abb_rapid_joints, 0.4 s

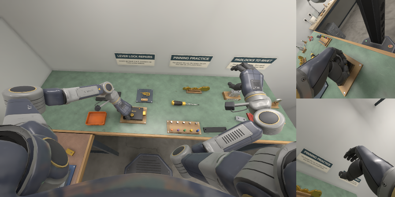R joints -38 17 89 123 50 -66 -53, 479 -358 354, 77 -4 -64, 64 -3 77, 50, tips 15 14 124, 21 79 126, 4 79 125, -12 80 122, -28 82 109. L joints 44 68 -121 71 -59 59 72, 392 168 35, 0 1 -100, 49 87 1, 0, tips 18 -36 105, 21 -55 108, 6 -44 65, -10 -42 58, -22 -41 52. Torso joints 773. Base. Head 3 58. Camera 102 4 739, 53 3 -85, 5 -100 0
T_ROB_R: MoveAbsJ [-37.6,17.1,89.0,123.3,49.8,-66.0,-53.0], vmax, fine, tool0;
T_ROB_R: g_MoveTo 50.2;
T_ROB_R: Set_thumb [14.5,14.2,124.5];
T_ROB_R: Set_index [21.0,79.3,125.7];
T_ROB_R: Set_middle [4.1,79.5,125.2];
T_ROB_R: Set_ring [-12.4,80.1,121.7];
T_ROB_R: Set_little [-27.5,81.8,109.4];
T_ROB_L: MoveAbsJ [44.5,68.5,-121.1,70.5,-59.3,58.7,71.9], vmax, fine, tool0;
T_ROB_L: g_MoveTo 0.0;
T_ROB_L: Set_thumb [17.6,-36.5,105.5];
T_ROB_L: Set_index [21.0,-55.4,108.2];
T_ROB_L: Set_middle [6.4,-44.3,64.7];
T_ROB_L: Set_ring [-9.6,-41.8,57.7];
T_ROB_L: Set_little [-21.6,-41.4,52.1];
Set_torso [772.7];
Set_base [0.0,0.0,0.0];
Set_head [3.1,58.0];

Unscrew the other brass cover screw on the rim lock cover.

T_ROB_R: MoveAbsJ [-37.5,17.2,88.7,123.3,49.5,-65.9,-53.0], vmax, fine, tool0;
T_ROB_R: Set_thumb [14.6,13.8,124.5];
T_ROB_R: Set_index [21.0,79.5,125.7];
T_ROB_R: Set_middle [4.0,79.0,125.4];
T_ROB_R: Set_ring [-12.4,79.9,121.7];
T_ROB_R: Set_little [-27.4,82.2,108.7];
T_ROB_L: MoveAbsJ [57.9,71.5,-131.8,87.3,-64.9,23.2,111.6], vmax, fine, tool0;
T_ROB_L: Set_thumb [18.7,-44.5,101.5];
T_ROB_L: Set_index [20.9,-45.6,102.1];
T_ROB_L: Set_middle [6.4,-44.8,63.0];
T_ROB_L: Set_ring [-10.6,-42.5,56.2];
T_ROB_L: Set_little [-21.5,-42.1,51.5];
Set_base [0.0,0.1,0.0];
